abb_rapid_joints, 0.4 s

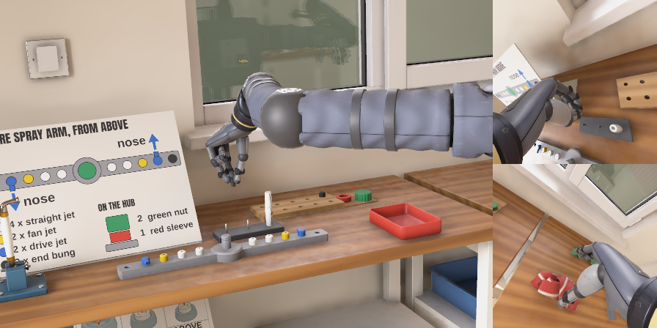R joints 87 40 -62 108 -118 98 -122, 559 -155 1052, 0 0 -100, 100 0 0, 96, tips 15 -12 123, 21 106 124, 4 106 125, -13 107 122, -28 104 102. L joints 91 66 -91 73 62 -65 51, 624 555 926, 0 0 -100, -78 -62 0, 6, tips 15 -36 124, 24 -58 125, 6 -57 125, -10 -42 56, -22 -42 51. Torso joints 616. Base. Camera -806 761 1314, 96 -16 -24, -18 -98 -6
T_ROB_R: MoveAbsJ [87.2,40.0,-62.3,107.9,-118.2,98.3,-121.6], vmax, fine, tool0;
T_ROB_R: g_MoveTo 96.0;
T_ROB_R: Set_thumb [14.9,-12.0,123.1];
T_ROB_R: Set_index [21.1,105.6,124.2];
T_ROB_R: Set_middle [4.0,106.3,125.3];
T_ROB_R: Set_ring [-12.5,106.7,121.6];
T_ROB_R: Set_little [-28.1,104.4,102.2];
T_ROB_L: MoveAbsJ [91.3,65.9,-90.9,72.7,62.3,-65.3,51.3], vmax, fine, tool0;
T_ROB_L: g_MoveTo 6.4;
T_ROB_L: Set_thumb [14.7,-36.3,124.3];
T_ROB_L: Set_index [24.0,-58.4,125.1];
T_ROB_L: Set_middle [6.3,-57.1,125.2];
T_ROB_L: Set_ring [-9.7,-42.1,56.2];
T_ROB_L: Set_little [-21.9,-41.6,51.1];
Set_torso [615.9];
Set_base [0.0,0.0,0.0];

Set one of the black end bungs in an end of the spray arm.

T_ROB_R: MoveAbsJ [87.3,39.9,-62.3,107.7,-118.2,98.4,-121.6], vmax, fine, tool0;
T_ROB_L: MoveAbsJ [93.4,74.6,-93.2,70.1,66.6,-61.5,42.0], vmax, fine, tool0;
T_ROB_L: g_MoveTo 0.0;
T_ROB_L: Set_thumb [16.6,-55.6,117.1];
T_ROB_L: Set_index [21.9,-48.5,121.4];
T_ROB_L: Set_middle [5.5,-48.1,120.8];
T_ROB_L: Set_ring [-9.8,-42.3,56.0];
T_ROB_L: Set_little [-21.6,-41.8,50.9];
Set_torso [614.8];
Set_base [0.1,0.0,0.0];
